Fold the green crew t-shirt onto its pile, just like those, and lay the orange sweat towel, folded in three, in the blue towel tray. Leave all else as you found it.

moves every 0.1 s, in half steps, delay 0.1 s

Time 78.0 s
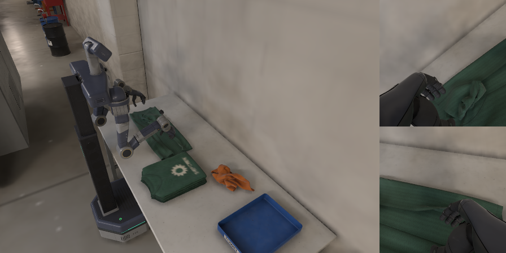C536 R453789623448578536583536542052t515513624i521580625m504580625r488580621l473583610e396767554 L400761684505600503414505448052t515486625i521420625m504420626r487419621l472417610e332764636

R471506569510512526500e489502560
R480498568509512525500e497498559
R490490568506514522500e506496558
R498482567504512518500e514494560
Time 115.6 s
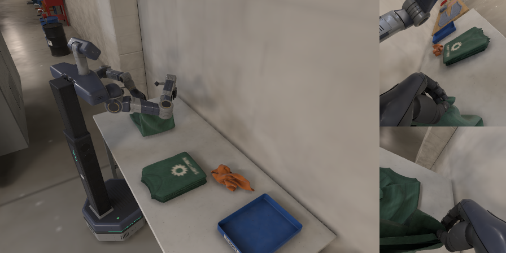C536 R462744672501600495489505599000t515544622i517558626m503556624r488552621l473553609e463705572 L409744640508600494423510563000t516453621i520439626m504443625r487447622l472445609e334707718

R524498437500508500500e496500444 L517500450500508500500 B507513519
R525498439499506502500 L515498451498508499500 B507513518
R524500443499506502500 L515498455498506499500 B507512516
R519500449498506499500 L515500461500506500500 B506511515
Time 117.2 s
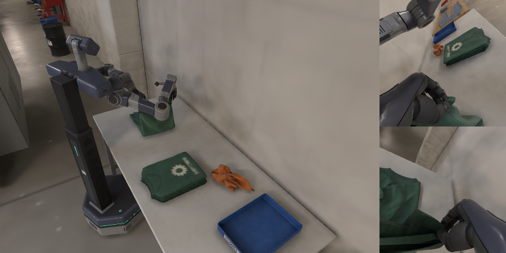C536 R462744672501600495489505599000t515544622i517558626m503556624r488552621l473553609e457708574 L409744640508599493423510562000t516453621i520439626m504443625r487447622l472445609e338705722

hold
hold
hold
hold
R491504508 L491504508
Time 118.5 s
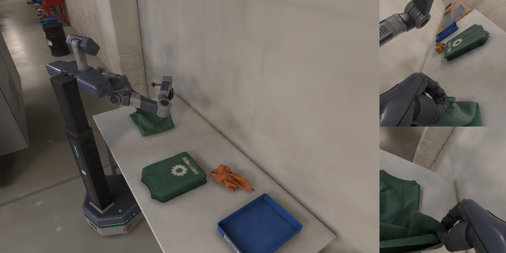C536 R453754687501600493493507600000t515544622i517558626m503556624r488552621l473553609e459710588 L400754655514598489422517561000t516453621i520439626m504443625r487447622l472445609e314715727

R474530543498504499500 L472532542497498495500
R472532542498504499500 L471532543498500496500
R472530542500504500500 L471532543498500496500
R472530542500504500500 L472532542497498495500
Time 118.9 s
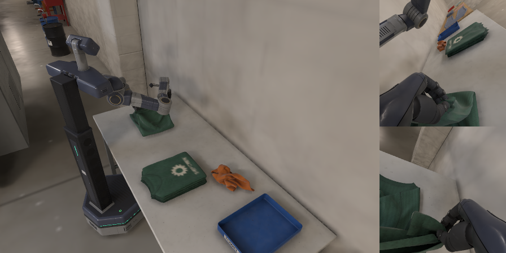C536 R448762697500600492496508600000t515544622i517558626m503556624r488552621l473553609e459713597 L395762665517598487423522560000t516453621i520439626m504443625r487447622l472445609e299720726

R474532540498504499500 L474532540497498495500
R474532540497506500500e492504549 L472534539495498496500
R475532541497506500500 L472534542495498496500
R476532540496504499500 L472534542497498495500
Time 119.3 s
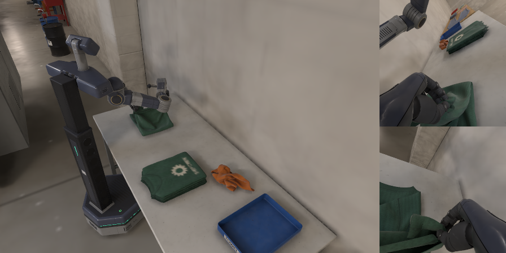C536 R442770707500599489501511599000t515544622i517558626m503556624r488552621l473553609e457715608 L389770675522596483423527557000t516453621i520439626m504443625r487447622l472445609e286726721

R474534540496504499500 L474534540497498495500e453522473
R474534540498504499500 L475534539498498496500e461522472
R475534539498504499500 L474536540498498496500e462524468
R476534537497504500500 L475536539497498495500e466526466
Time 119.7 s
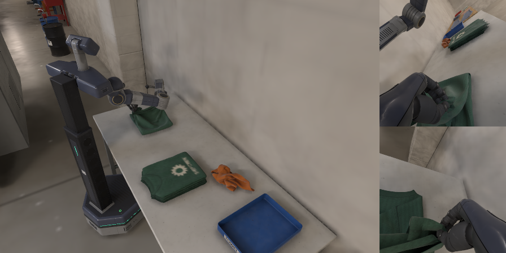C536 R437778716500599486504514599000t515544622i517558625m503556624r488552621l473553609e452717619 L383778684526595481423532555000t516453621i520439626m504443625r487447622l472445609e276731714

R475534539497504500500 L475536539497498495500e472526465
R477532536496504499500 L477534536497498495500e478524470
R479528530496504499500 L478530531498498496500
R484522523 L483524525500498497500
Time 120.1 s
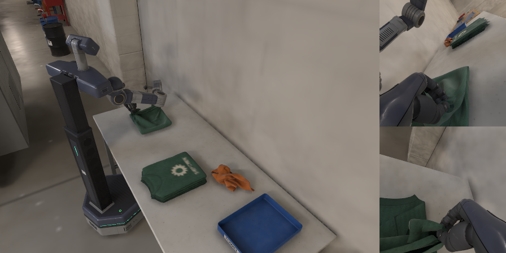C536 R432785724499598483506517598000t515544622i517558625m503556624r488552621l473553609e447718629 L379785692530593480423536553000t516453621i520439626m504443625r487447622l472445609e270737707

R489516517500502500500 L488516516498498499500
R494508508 L494508508
R497500500 L499502502500500500500
hold
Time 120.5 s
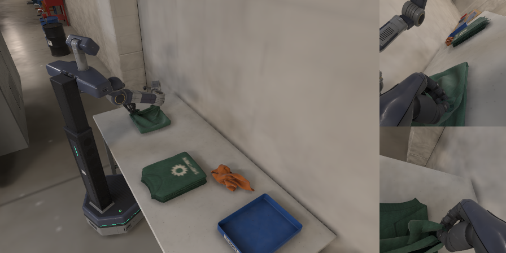C536 R431787726499598483507517598000t515544622i517558625m503556624r488552621l473553609e444719632 L378787694531593479423537552000t516453621i520439626m504443625r487447622l472445609e269738705

L500498497
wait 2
R498498499 L498498499
R499498502
hold
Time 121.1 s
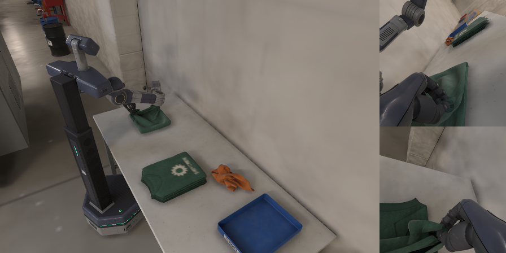C536 R431787726499598483507517598000t515544622i517558625m503556624r488552621l473553609e444719633 L377787694531593479423537552000t516453621i520439626m504443625r487447622l472445609e269738705

L498500499
hold
hold
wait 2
R497502500 L499502502498500499500
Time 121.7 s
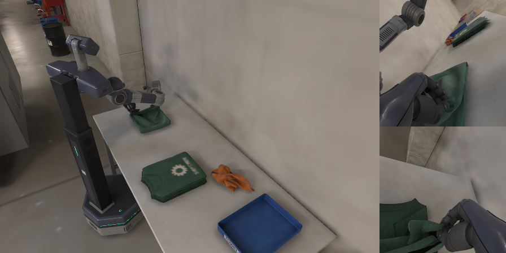C536 R431787726499598483507517598000t515544622i517558625m503556624r488552621l473553609e444719633 L377787694531593479423537552000t516453621i520439626m504443625r487447622l472445609e269738705

R495508503498500499500 L496506505500500497500
R492512507497500500500 L493512509498500496500
R490514510496500502500 L490516513498500496500
R487518513494500501500 L489516514498500496500
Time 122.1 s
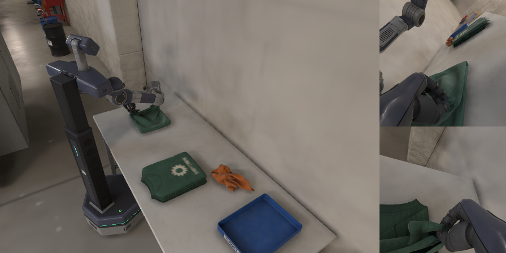C536 R429790728498598480507520598000t515544622i517558625m503556624r488552621l473553609e442720636 L376790697534591478424540551000t516453621i520439626m504443625r487447622l472445609e269741703

R486520515496500499500 L489518514497500495500
R487520513496500499500 L490520515497500495500
R489518514496500499500 L492520514497500495500
R490516513497500500500 L490518513e505506497
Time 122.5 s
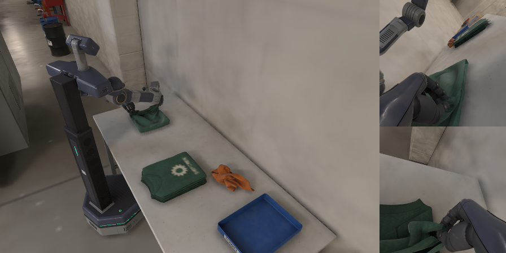C536 R426794732499597476507524597000t515544622i517558625m503556624r488552621l473553609e436721642 L374794700537589475426545550000t516453621i520439626m504442625r487447622l472445609e269744699

R490516510497500500500 L490514513497500498500e506502499
R492512507497500500500 L493512509e506504499
R493508505 L496510505500500497500e506506499
L497504500
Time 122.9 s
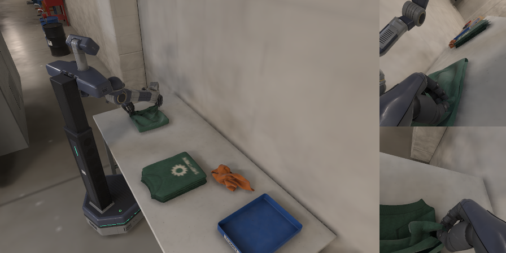C536 R425797734498597474507526596000t515544622i517558625m503556624r488552621l473553609e431721646 L373797702539588474427547549000t516453621i520439626m504442625r487447622l472445609e270745698

L498500499
R500498497500500500500
hold
hold
hold
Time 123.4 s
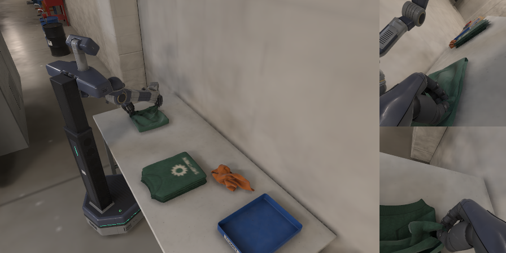C536 R425797734498597474507526596000t515544622i517558625m503556624r488552621l473553609e431721646 L373797703539588474427547550000t516453621i520439626m504442625r487447622l472445609e270745698

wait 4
R498498499 L498498499t503476487
R497496500503500500500t503519491i503485494m501495498r500502500l500502500 L497496500500500503500t501485493i500516494m500506498r500498500l500498500
R497496500t501502499i503494498m501500500r500506500l500506500 L496496502502500504500t500501500i501508498m500501500r500495500l500495500
R497498500503500500500t500491502i502501500m501504501r500508500l501506500 L497496500503500502500t499513502i501501499m500497500r500493500l500493500
R497498500504500501500t499487502i502504500m500506501r500509500l499508500 L497496500503500502500t498516503i500499499m500496500r500493500l500493500
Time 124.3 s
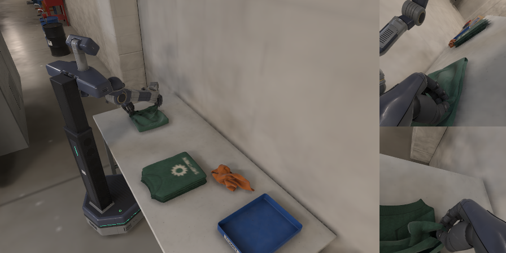C536 R424797735499597476507524597002t516541623i520558625m504558625r488557621l473558609e431721646 L372796703537589475426545550001t516457622i521441625m504442625r487442622l472440609e269744699

R497496500504500501500i502504500r500505500l500505500 L497496500502500504500t498514502r500496500
R500496500504502498500t500491501i502506500m500505500r500506500l499507500 L497498500502500504500t499509501i500495500m500495500r500495500l501495500
R500498500504502498500t500497500i500503500m500502500r500503500l500504500 L497498500503500502500t500504500r500496500
R497498500503500500500t500496500i500505500m500504500r500505500l500506500 L497496500503500502500t500503500i500495500m500495500r500495500l500495500
